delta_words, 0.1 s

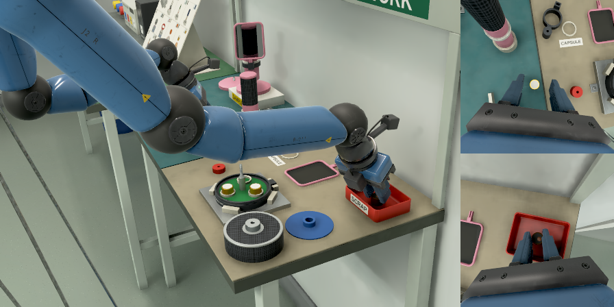R 246 584 915, 37 86 36, 70 0 -71, 23. L -83 549 1220, 48 88 3, 7 0 -100, 52. Base. Camera 616, -4 46 89, 100 8 0

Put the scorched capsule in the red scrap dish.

R left 1 tipaway 0 open 15 L right 0 B500500500
